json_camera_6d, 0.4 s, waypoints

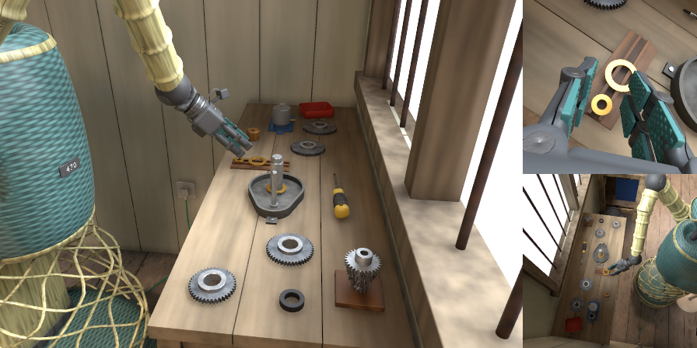R -58 -81 1094, 68 55 48, 23 47 -85, 38. Camera 521, 0 -87 -49
{"arm": {"position": [-0.058, -0.081, 1.094], "rotation": [0.700, -0.687, -0.195, 0.225, 0.472, -0.853], "gripper": 0.038}}

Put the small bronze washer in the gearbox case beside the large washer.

{"arm": {"position": [-0.056, -0.064, 1.105], "rotation": [0.700, -0.687, -0.195, 0.225, 0.472, -0.852], "gripper": 0.038}}
